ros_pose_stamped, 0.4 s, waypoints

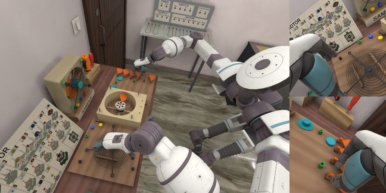R 658 -488 887, 6 -3 -100, 92 -39 6, 8, tips 21 38 153, 24 78 155, 9 54 93. L 863 164 1018, 0 0 -100, -94 34 0, 119, tips 22 14 152, 30 -130 154, 6 -130 154. Base. Camera 860 443 1697, -20 -64 -74, -98 17 11
right_pose: {position: {x: 0.6584, y: -0.4877, z: 0.8869}, orientation: {x: 0.835, y: 0.550, z: 0.016, w: 0.026}}
right_gripper: {position: 0.0078}
right_thumb: {thumb_x: 0.0212, thumb_y: 0.0381, thumb_z: 0.1531}
right_index: {index_x: 0.0236, index_y: 0.0784, index_z: 0.1546}
right_middle: {middle_x: 0.0087, middle_y: 0.0541, middle_z: 0.0928}
left_pose: {position: {x: 0.8628, y: 0.1639, z: 1.0177}, orientation: {x: -0.572, y: 0.820, z: -0.001, w: 0.002}}
left_gripper: {position: 0.1190}
left_thumb: {thumb_x: 0.0215, thumb_y: 0.0136, thumb_z: 0.1519}
left_index: {index_x: 0.0299, index_y: -0.1297, index_z: 0.1536}
left_middle: {middle_x: 0.0058, middle_y: -0.1302, middle_z: 0.1545}
base: {forward: 0.0000, left: 0.0000, turn_left: 0.000}

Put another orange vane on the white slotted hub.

right_pose: {position: {x: 0.6569, y: -0.4878, z: 0.8678}, orientation: {x: 0.842, y: 0.538, z: 0.016, w: 0.027}}
right_gripper: {position: 0.0081}
right_thumb: {thumb_x: 0.0211, thumb_y: 0.0386, thumb_z: 0.1532}
right_middle: {middle_x: 0.0087, middle_y: 0.0542, middle_z: 0.0929}
left_pose: {position: {x: 0.8630, y: 0.1641, z: 1.0175}, orientation: {x: -0.572, y: 0.820, z: 0.000, w: 0.002}}
base: {forward: 0.0001, left: 0.0000, turn_left: 0.000}
